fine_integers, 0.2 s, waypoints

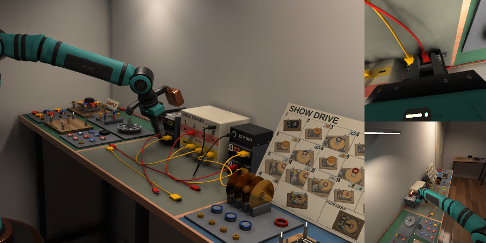R 556 -508 56, 35 -10 -93, 27 96 0, 29. Camera -761 -1619 576, 77 58 -27, 61 -79 3
55608,-50786,5622,3819,27401,-766,2884

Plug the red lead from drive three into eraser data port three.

52704,-51803,8266,5464,26965,-1083,3145
